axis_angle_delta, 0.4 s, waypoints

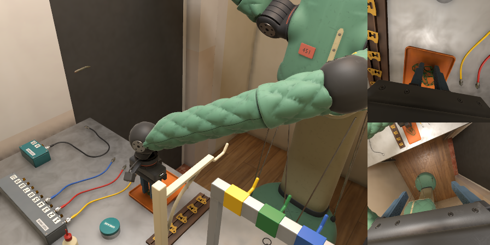R 507 -197 1432, 0 0 -100, 0 -100 0, 110. L 854 -107 891, 0 0 -100, 11 -99 0, 24. Camera 1244 470 1621, -56 -61 -56, -74 67 1

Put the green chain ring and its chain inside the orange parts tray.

right position: 0.0 0.0 0.0; rotation: -0.61 -0.79 0.09 0.1
left position: 0.0 0.1 0.0; rotation: 0.54 -0.80 0.26 0.4; gripper: 4.4
